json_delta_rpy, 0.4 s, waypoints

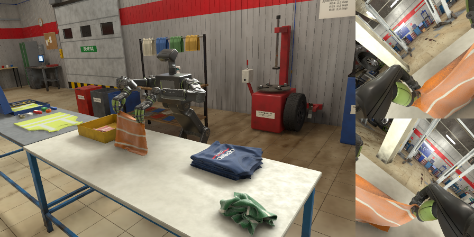R 630 14 269, 30 1 -95, 95 5 30, 0, tips 13 45 122, 22 55 126, 4 57 126, -13 49 122, -27 51 110. L 639 231 236, 30 -1 -96, -95 5 -30, 1, tips 14 -34 124, 21 -49 125, 6 -51 127, -12 -47 122, -27 -49 109. Base. Camera 1699 1511 729, -72 -64 -29, -65 76 -6

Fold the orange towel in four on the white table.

{"right": {"position": {"x": -27.8, "y": -0.4, "z": -26.1}, "rotation": {"roll": -0.2, "pitch": 3.5, "yaw": -0.1}, "thumb": {"thumb_x": 3.8, "thumb_y": 11.1, "thumb_z": -4.2}, "index": {"index_x": -1.8, "index_y": -9.4, "index_z": -3.6}, "middle": {"middle_x": 0.7, "middle_y": -6.9, "middle_z": -3.0}, "ring": {"ring_x": 0.0, "ring_y": 0.4, "ring_z": 0.0}, "little": {"little_x": 0.1, "little_y": 0.4, "little_z": 0.0}}, "left": {"position": {"x": -28.6, "y": -0.4, "z": -25.4}, "rotation": {"roll": 0.2, "pitch": 3.9, "yaw": 0.0}, "grip": 0.00, "thumb": {"thumb_x": 5.1, "thumb_y": -36.0, "thumb_z": -17.2}, "index": {"index_x": -3.2, "index_y": 21.7, "index_z": -10.7}, "middle": {"middle_x": -1.3, "middle_y": 13.3, "middle_z": -7.2}, "ring": {"ring_x": 0.0, "ring_y": -0.6, "ring_z": 0.0}, "little": {"little_x": 0.1, "little_y": 0.0, "little_z": 0.0}}, "base": {"forward": 0.0, "left": -0.1, "turn_left": 0.0}}
